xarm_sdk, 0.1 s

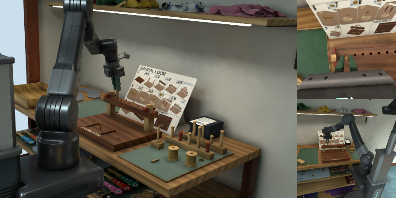R 589 351 187, 26 3 -97, 0 -100 -3, 14. Base. Camera -524 -1056 626, 66 70 -26, 73 -68 5
arm.set_servo_cartesian([588.6, 350.5, 187.3, -178.1, -15.0, -0.7])
arm.set_gripper_position(112)
base.move(0.0, 0.0, 0.0)

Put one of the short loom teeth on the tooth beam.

arm.set_servo_cartesian([588.5, 350.6, 181.2, -178.1, -15.0, -0.7])
arm.set_gripper_position(0)
